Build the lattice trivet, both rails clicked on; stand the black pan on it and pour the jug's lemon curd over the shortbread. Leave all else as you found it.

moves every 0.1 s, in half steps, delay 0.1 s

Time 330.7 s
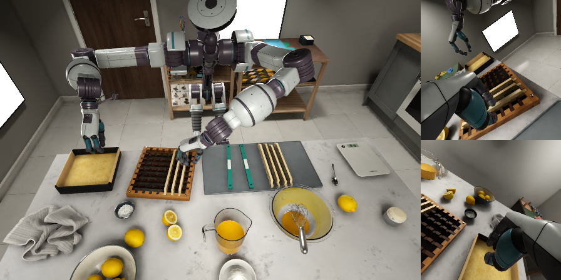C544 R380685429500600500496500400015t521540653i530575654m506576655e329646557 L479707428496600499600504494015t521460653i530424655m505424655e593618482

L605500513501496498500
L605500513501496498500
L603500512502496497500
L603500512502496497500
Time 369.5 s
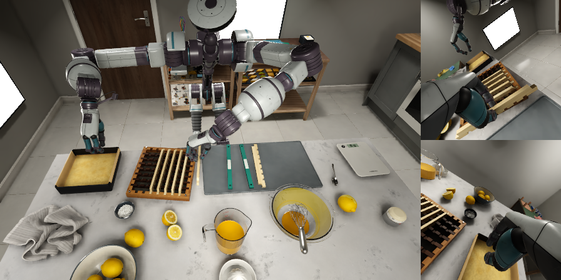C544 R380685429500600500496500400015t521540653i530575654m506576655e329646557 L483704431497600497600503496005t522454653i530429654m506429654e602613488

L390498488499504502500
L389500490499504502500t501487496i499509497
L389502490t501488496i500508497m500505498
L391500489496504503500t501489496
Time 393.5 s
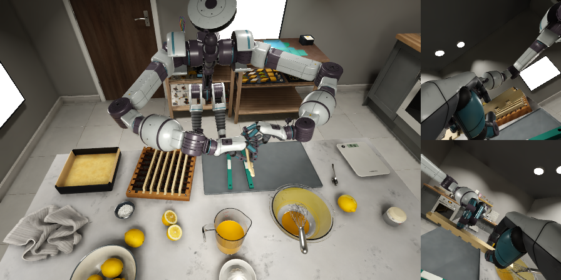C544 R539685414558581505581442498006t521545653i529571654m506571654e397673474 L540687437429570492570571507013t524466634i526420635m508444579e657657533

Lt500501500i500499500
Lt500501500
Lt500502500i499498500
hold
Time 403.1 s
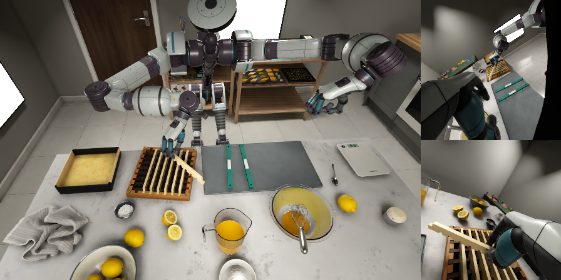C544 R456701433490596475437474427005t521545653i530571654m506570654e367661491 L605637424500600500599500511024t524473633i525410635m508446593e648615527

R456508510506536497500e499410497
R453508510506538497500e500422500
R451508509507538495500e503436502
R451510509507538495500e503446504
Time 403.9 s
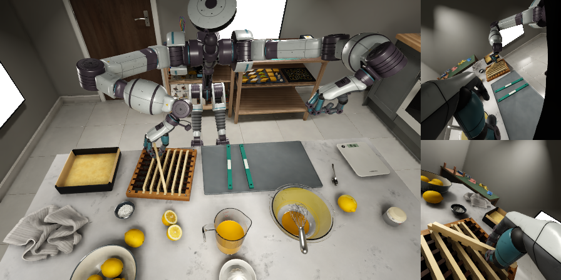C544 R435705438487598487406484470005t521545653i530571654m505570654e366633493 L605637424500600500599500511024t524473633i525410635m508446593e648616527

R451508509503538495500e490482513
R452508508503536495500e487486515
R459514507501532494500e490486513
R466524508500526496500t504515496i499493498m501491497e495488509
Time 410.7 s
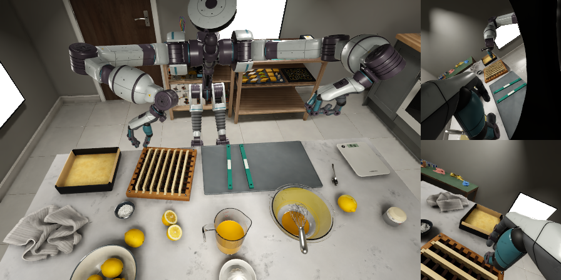C544 R418693442491598484400491501015t522540653i530575654m506576655e356621506 L604639424500600500600500504018t524469633i525416635m508446593e647616526

L490510501500510500500t500498500
R496498500500500500500 Lt500501500
Lt501498499i501504498m500500498
R502500501 Lt500499500i500500499m500499500
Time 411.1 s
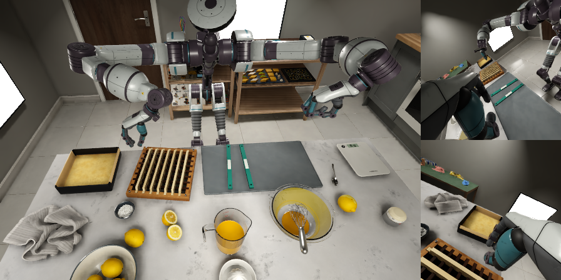C544 R414691441492599485400492501015t522540653i530575654m506576655e354621509 L602641424500600500600500497015t524467633i526418635m508446593e646617524

Lt500498500i500502500
R494496499 L497502498500502500500t500500501i500498501
R466476488504500497500e485494523 L484514500500516500500m500500501
R433454476507502495500e472494542 L473524503500530500500
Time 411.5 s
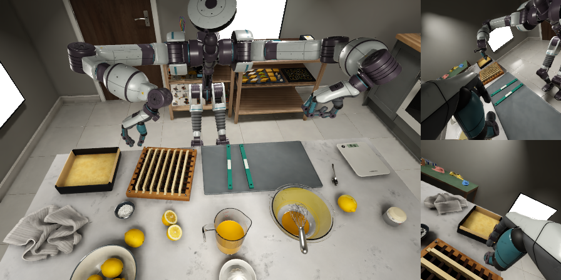C544 R413690441492599486400492501015t522540653i530575654m506576655e353621510 L601642424500600500600500496013t524466633i526419635m508445592e646617523

R415442468511502492500e465498549 L466530504500538500500
R410442468511500492500e470500545 L464528503500538500500
R413442467510500494500e477498537 L464532503502538501500
R418442470509500496500e484496528 L466532504502538501500
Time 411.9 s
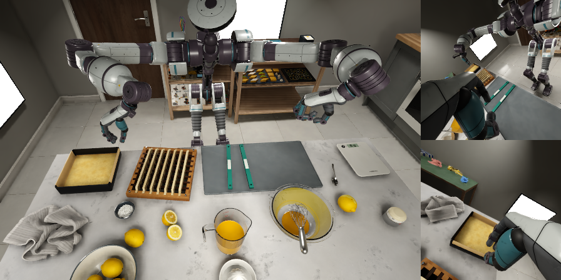C544 R398679435497600493400497501015t522540653i530575654m506576655e347620519 L595647425500600499596500472014t524466634i526418635m508445593e642619518

R431446475508500498500e490488522 L469532503500538500500
R446450479505500498500e496482516 L469532503501538498500
R462464486503500499500e500484509 L466530504501538498500
R477478492e502486505 L466530504500540500500
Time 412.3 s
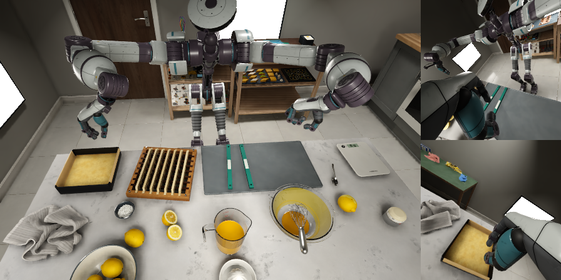C544 R383668430500600499400500501015t522540653i530575654m506576655e345618524 L588654426499600500584500446014t524466634i526418635m508445593e637621511

R490490497500500500500e502494501 L466530504500540500500
R498496499 L466532504502538501500e472502473
L466530504502538501500e468482475
L466530504501538498500e466472479
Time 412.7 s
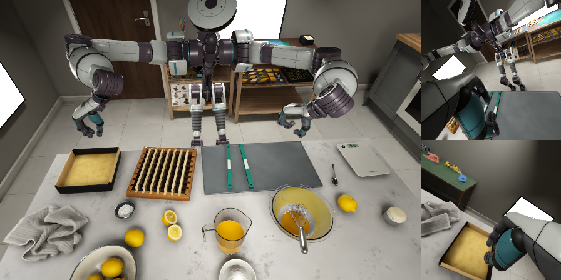C544 R380665429501600500400501501015t522540653i530575654m506576655e345617524 L580662427499600500562501422014t524466634i526418635m508445593e631623505

R500500500 L466530504500538500500e466464483
L466530504500538500500e462462481
L466530504500538500500e460460482
L465532505500538500500e461470480
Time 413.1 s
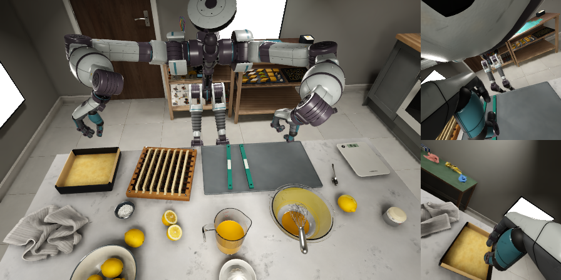C544 R380665429501600500400501501015t522540653i530575654m506576655e345617524 L572668427499600501538501407014t524466634i526418635m508445593e624616501

L466530504500536500500e461470483
L466530504500538500500e462480481
L466528504500538500500e469492482
L466532504500538500500e463490479
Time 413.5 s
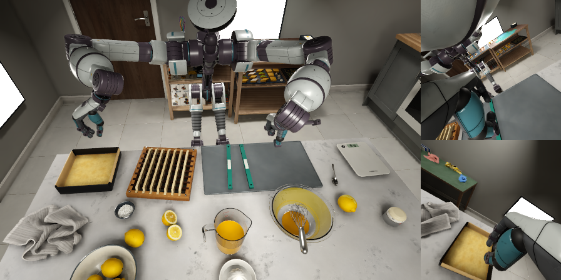C544 R380665429501600500400501501015t522540653i530575654m506576655e345617524 L565675428499600501510501400014t524466634i526418635m508445593e616610497

L466532504500538500500e460478485
L466532504498538499500e467486486
L466528504498538499500e472498484
L468530505500538500500
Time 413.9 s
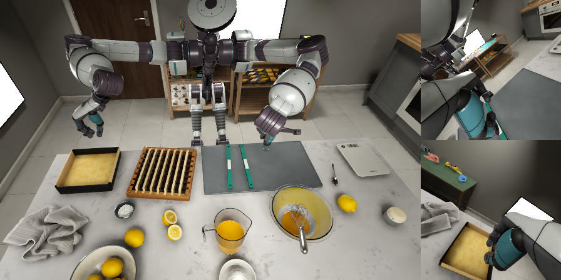C544 R380665429501600500400501501015t522540653i530575654m506576655e345617524 L558681429500600501481501402014t524466634i526418635m508445593e608608493

L468532505500538500500e470500483
L466530504500538500500e458476488
L466530504500538500500e460478489
L463528505500538500500
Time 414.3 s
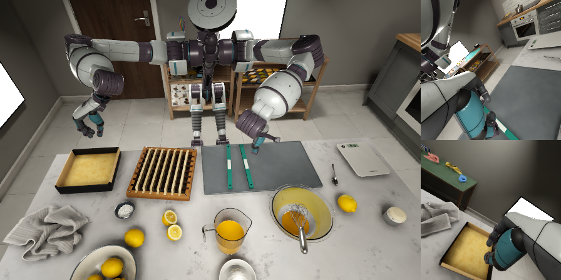C544 R380665429500600500400500501015t522540653i530575654m506576655e345617524 L552688430500600501458501409014t524466634i526418635m508445593e602606490

L465532505500538500500
L469530503498538499500
L469530503498538499500
L466530504500538500500
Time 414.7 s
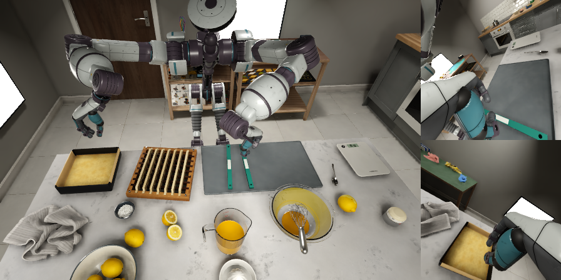C544 R380665429501600500400501501015t522540653i530575654m506576655e345617524 L543695431501600501431502428014t524466634i526418635m508445593e596607487

L465532505500538500500e478504490
L465532505499538502500e479498493
L466530504499538502500
L468528505500538500500
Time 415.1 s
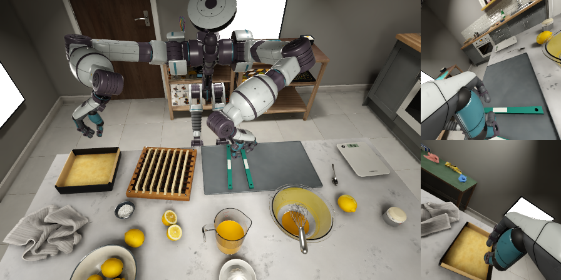C544 R380665429501600500400501501015t522540653i530575654m506576655e345617524 L536701432501600501413501450014t524466634i526418635m508445593e591607485

L468528505500538500500
L466526504498538499500
L469522503497536501500
L470522504499532502500
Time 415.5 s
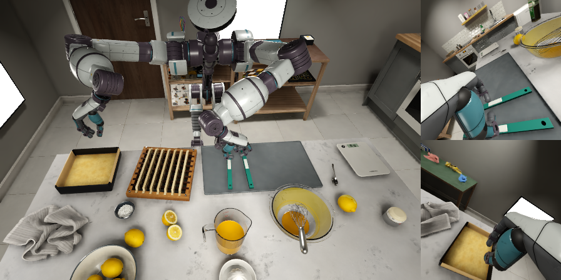C544 R380665429501600500400501501015t522540653i530575654m506576655e345617524 L529707433502600501403502477014t524466634i526418635m508445593e586609483

L477534503500526500500
L482550504500520500500e482520487
L490558501500512500500e486524488
L496558500e492528489
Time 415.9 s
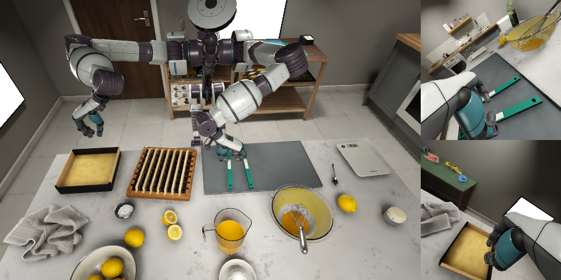C544 R380665429501600500400501501015t522540653i530575654m506576655e345617524 L524716433502600501400502495014t524466634i526418635m508445593e583611481

L500544500e496526491
L500528500e500516496
L500512500e497504498
hold
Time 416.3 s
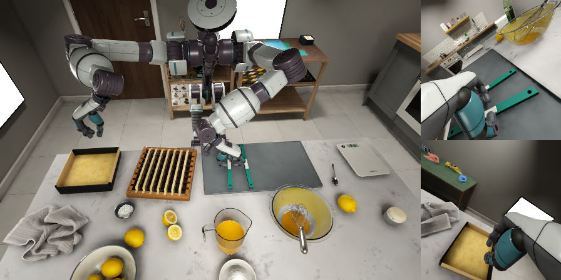C544 R380665429501600500400501501015t522540653i530575654m506576655e345617524 L524724433502600501400502495014t524466634i526418635m508445593e582616479

hold
L500498500
L500500500
L496504503498500499500
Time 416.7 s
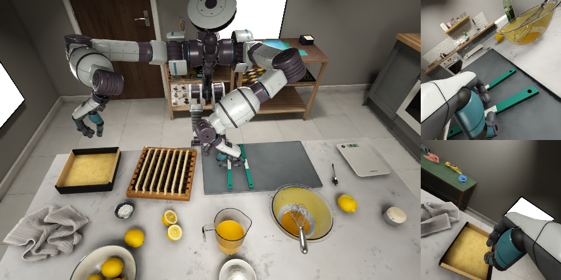C544 R380665429501600500400501501015t522540653i530575654m506576655e345617524 L524724433502600500400502495014t524466634i526418635m508445593e581616479

L494510503498502499500
L495514502
L497514501
L500514500
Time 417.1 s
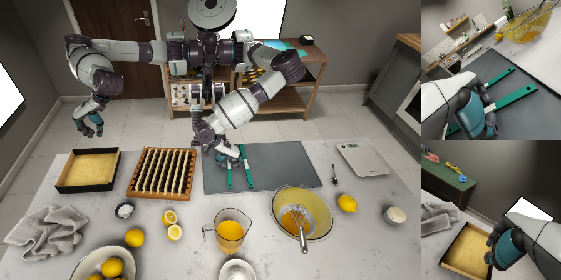C544 R380665429501600500400501501015t522540653i530575654m506576655e345617524 L523726434502600500400502496014t524466634i526418635m508445593e580617479

L502512501
hold
L500502500
hold
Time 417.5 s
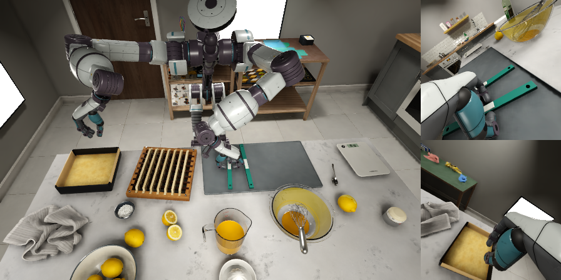C544 R380665429501600500400501501015t522540653i530575654m506576655e345617524 L523728434502600500400502496014t524466634i526418635m508445593e580618478

hold
Lt500498500i500501500
Lt500495500i500505500
hold
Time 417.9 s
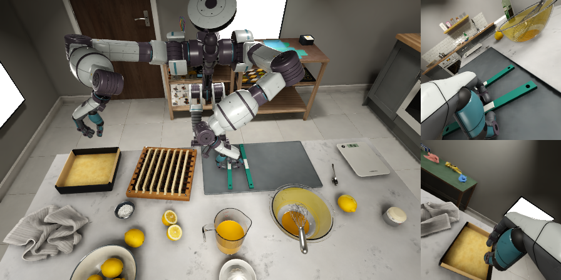C544 R380665429501600500400501501015t522540653i530575654m506576655e345617524 L523728434502600500400502496012t524465633i526418635m508445593e580618478

Li500505500
Li501505500
Lt500503500i500500501
Lt500496497i501505497m500500498
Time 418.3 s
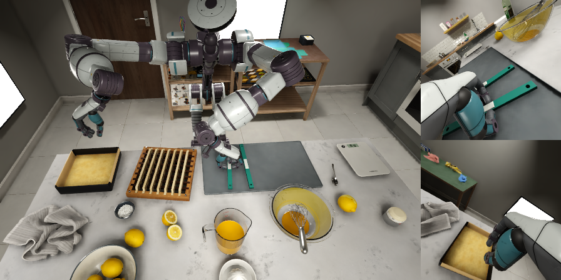C544 R380665429501600500400501501015t522540653i530575654m506576655e345617524 L523728434502600500400502496006t524462634i527424635m508445593e580618478

Lt501488494i502512494m500501496
Lt502485493i503514493
Li502512494m500500496
Lt501485494i502514493m500500496
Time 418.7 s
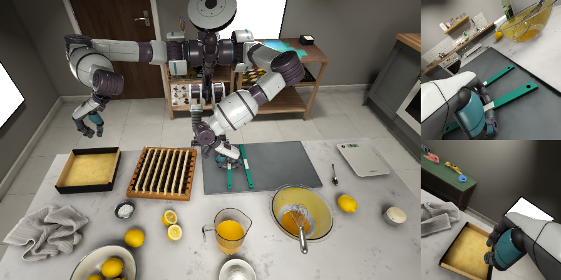C544 R380665429501600500400501501015t522540653i530575654m506576655e345617524 L523728434502600500400502496004t525461632i527425635m508446589e580618478

L500496500m500500496
L500486500t501486495i502513494m500500496
L497458498500502500500t502488495m500500496
L491434495500504500500i503512494m500500496
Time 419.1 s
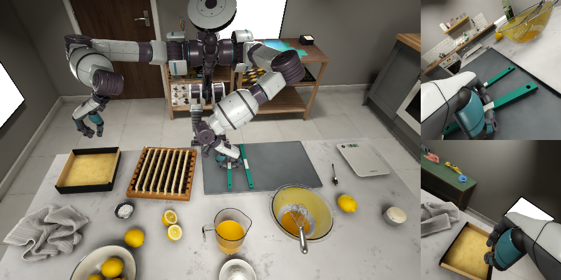C544 R380665429501600500400501501015t522540653i530575654m506576655e345617524 L523726434502600500400502496004t524460633i527425635m509446584e580618478

L478434490500512500500t501490496m500500496
L466454483501520498500t501491496i502511495m500499497
L450476474501526498500i501510495
L440492468499532497500t501492497m500499499e449490492
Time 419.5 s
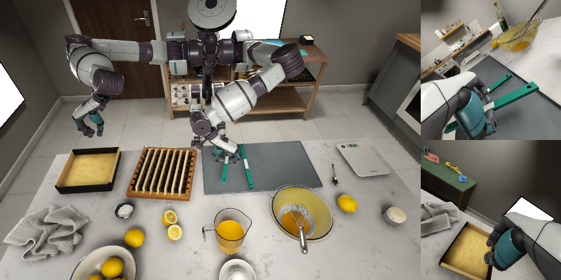C544 R380665429501600500400501501015t522540653i530575654m506576655e345617524 L517714431503600500400503507005t524460633i527425635m509445579e579611480

L434500466499536497500i501509496
L434500466498538499500
L434500467500538500500
L434500467500538500500
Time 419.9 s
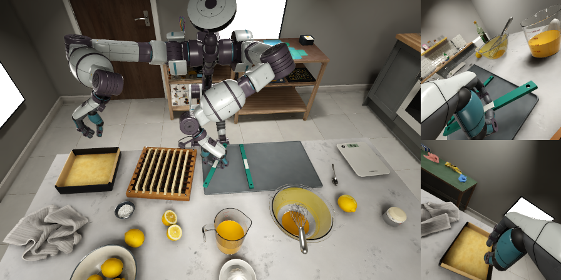C544 R380665429501600500400501501015t522540653i530575654m506576655e345617524 L505714425504600499405504530005t524460633i527425635m509445579e568610478

L432502466498538499500t501493497i501508496
L433502465497538501500
L432500466497538501500
L433498465497540501500e478526490
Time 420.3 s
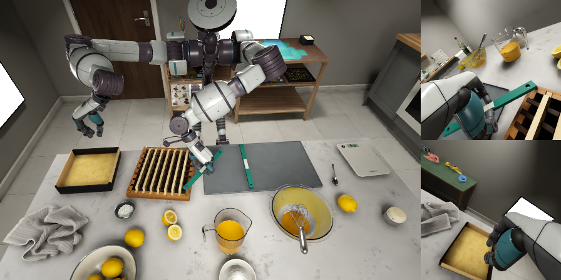C544 R380665429501600500400501501015t522540653i530575654m506576655e345617524 L489714417505600498418505558005t524460633i527425635m509445579e559612477

L433500465497540501500e483530490
L434502466497538501500e476520493
L432502466497538501500e478520494
L433498465497538501500e490540490
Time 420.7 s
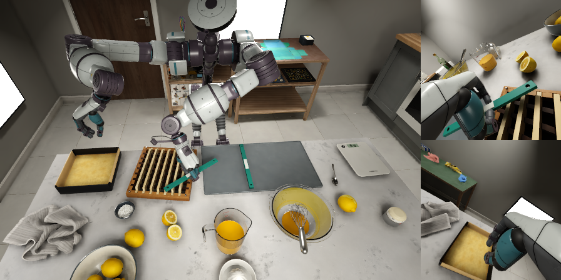C544 R380665429500600500400500501015t522540653i530575654m506576655e345617524 L475714409505600496438507578005t524460633i527425635m509445579e554616475

L434502467497538501500e500564484
L433502465497538501500e502572488
L434502463497538501500e500576488
L433502465496540503500e499576490
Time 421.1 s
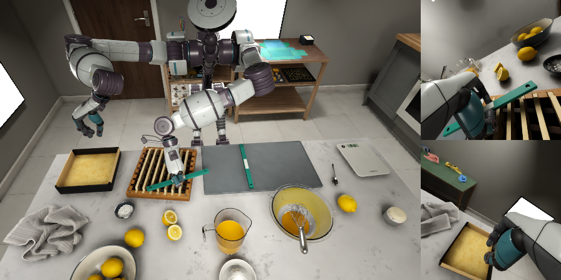C544 R380665429501600500400501501015t522540653i530575654m506576655e345617524 L460713402505600494462507592005t524460633i527425635m509445579e551627473

L432500466496540503500e495576493
L436500467496536503500e487574495
L445504471496532503500e486566497
L455504475496528503500e487554499
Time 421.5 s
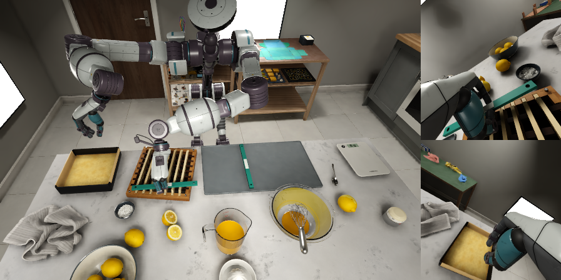C544 R380665429501600500400501501015t522540653i530575654m506576655e345617524 L446713395503600492488508599005t524460633i527425635m509445579e548643471

L469506482497520501500e488544500
L481504489497510501500e495530502
Le502520501
L498500499499502502500
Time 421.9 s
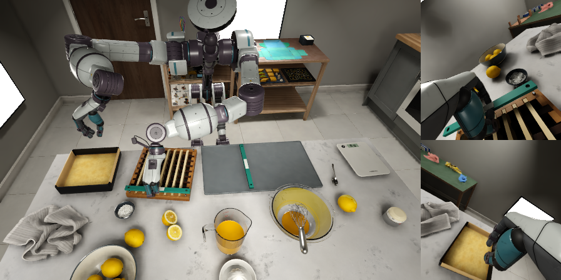C544 R380665429501600500400501501015t522540653i530575654m506576655e345617524 L440715392502600491501509600005t524460633i527425635m509445579e545652471

L501498498
L501500498499500502500
hold
L500500500
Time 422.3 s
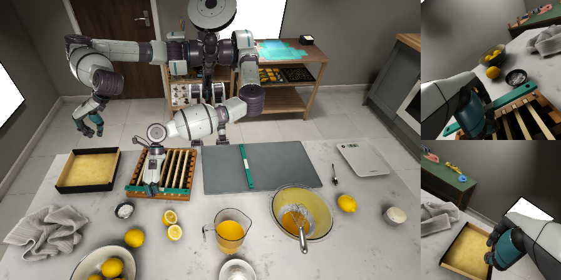C544 R380665429501600500400501501015t522540653i530575654m506576655e345617524 L440715392501600490501510600005t524460633i527425635m509445579e546653471

L499502502
L496508503
L492516502
L494518503
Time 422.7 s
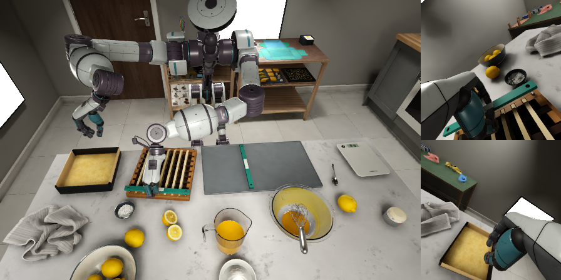C544 R380665429501600500400501501015t522540653i530575654m506576655e345617524 L439716392501600490501510600005t524460633i527425635m509445579e546653471

L496514503
L500512500
L500510500t502493498i502509495
L500506500
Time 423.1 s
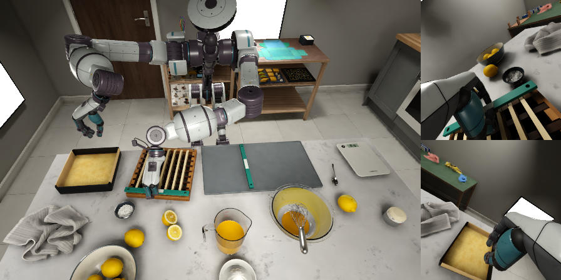C544 R380665429501600500400501501015t522540653i530575654m506576655e345617524 L439719392501600490501510600005t524460633i527425635m509445579e545655471

hold
hold
hold
L500500500503504499500
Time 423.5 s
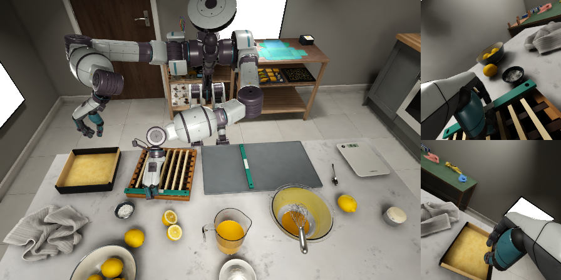C544 R380665429501600500400501501015t522540653i530575654m506576655e345617524 L439719392501600490501510600005t525461633i527426635m509445579e545655471

L500502500505506498500
L500504500505506498500
L500506500
L500508500
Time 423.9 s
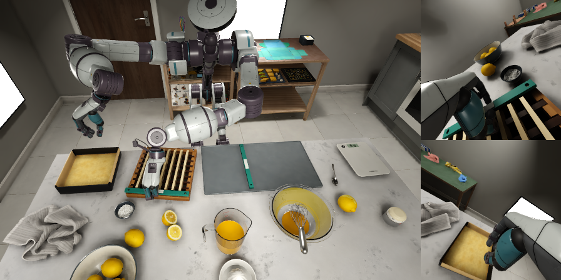C544 R380665429501600500400501501015t522540653i530575654m506576655e345617524 L439720392502600493505507600005t525461633i527426635m509445579e545656471

L502510501
hold
hold
hold
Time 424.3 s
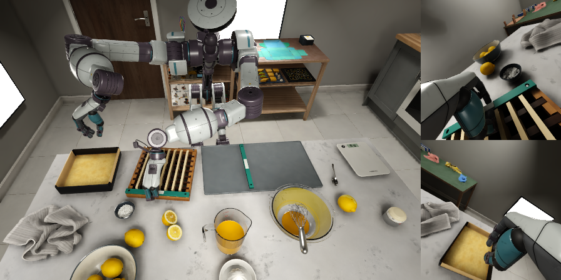C544 R380665429501600500400501501015t522540653i530575654m506576655e345617524 L439721392502600493505507600005t526461633i527426635m509445579e545656471

L500506500t501487495i502514493m500500501
L500512500t501482492i503518490
L500516500t502482492i504518489
L500520500t502481492i504519489m500500499
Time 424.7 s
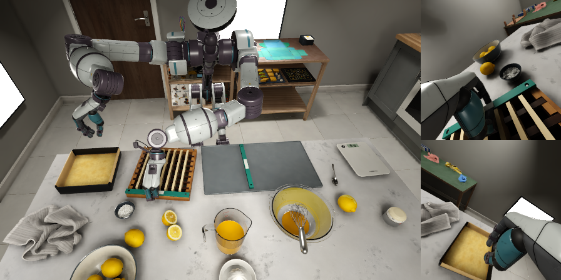C544 R380665429501600500400501501015t522540653i530575654m506576655e345617524 L439722392502600493505507600005t525461633i527426635m508445579e545657472

L500526500500500500500
L500532500
L501536498t501480491i504519490
L501540498
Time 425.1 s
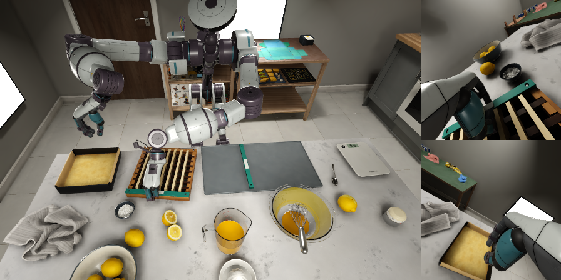C544 R380664430501600500400501501015t522540653i530575654m506576655e345617524 L439722392501600493504507600005t525460632i527426634m509445578e544657472

L501538498
hold
hold
L501540498e501526503
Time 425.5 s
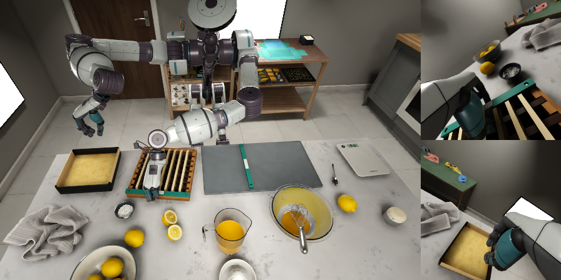C544 R380664430500600500400500501015t522540653i530575654m506576655e345617524 L439723393501600492504508600003t525459630i527426633m509445578e544658472

L501546498e498536503
Le498532503
Lt501483495i503519493
hold
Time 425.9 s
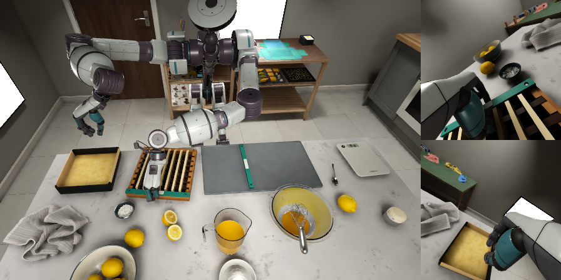C544 R380664430500600499400500501015t522540653i530575654m506576655e345617524 L439723393501600492504508600003t525458629i527425633m509445578e544660472

hold
L500550496
L500554496
hold
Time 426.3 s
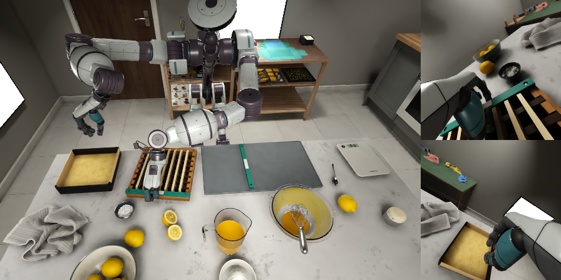C544 R380664430500600499400500501015t522540653i530575654m506576655e345617524 L439724393501600493503507600002t524457628i530424635m509445578e544660472

hold
hold
L500546496
L503538495
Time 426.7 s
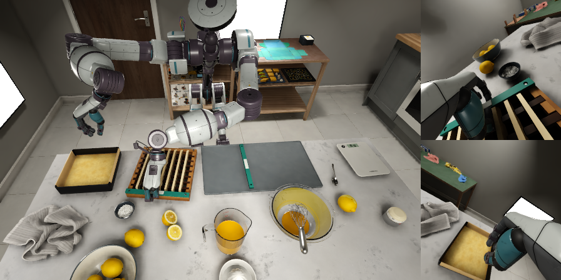C544 R380664430500600499400500501015t522540653i530575654m506576655e345617524 L439724393501600493503507600002t524457628i530424635m509445578e544660472

L503530495
L501524494
L500516496
L502508497
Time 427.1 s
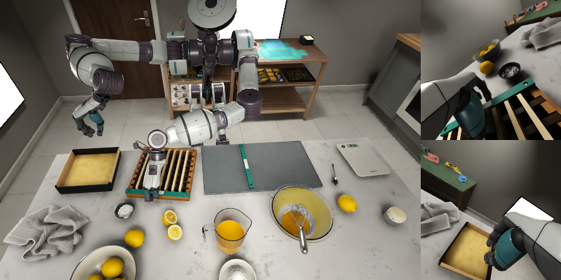C544 R380664430501600500400501501015t522540653i530575654m506576655e345617524 L439723393501600493503507600002t524458629i530425635m509445578e544660472

L502502497
L502496497i500520489
hold
L501498498
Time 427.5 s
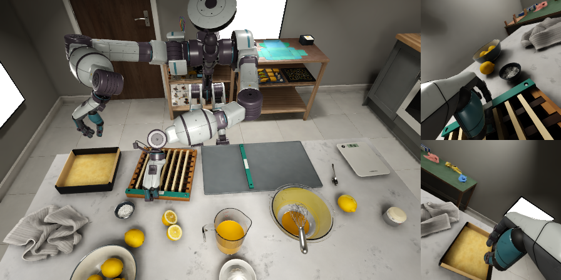C544 R380665429501600500400501501015t522540653i530575654m506576655e345617524 L439723392502600493504507600003t524458631i529425636m509445578e544659472

hold
hold
Lt501491497i500511495
Lt501500500i500501500
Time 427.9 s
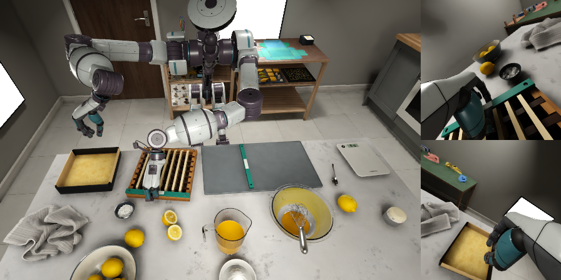C544 R380665429501600500400501501015t522540653i530575654m506576655e345616524 L439722392502600493504507600003t524458631i528425637m509445578e544659472

Lt500501500i501500500
Li501500499
Lt500500499i500500499
Lt500501500i500499499
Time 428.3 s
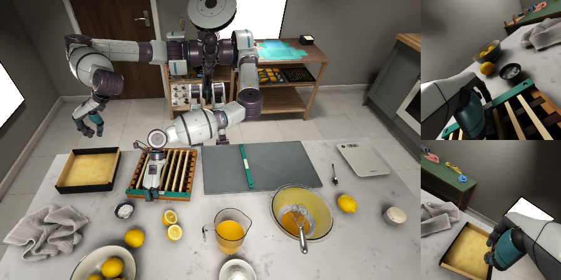C544 R380665429501600500400501501015t522540653i530575654m506576655e345616524 L439722392502600493504507600006t524460631i529423637m509445578e545659472

Lt500505501i500496499m500500501
Lt500506502i499494498m500501507
Lt500506502i498496499m500502509
Lt500505501i498499499m500501509
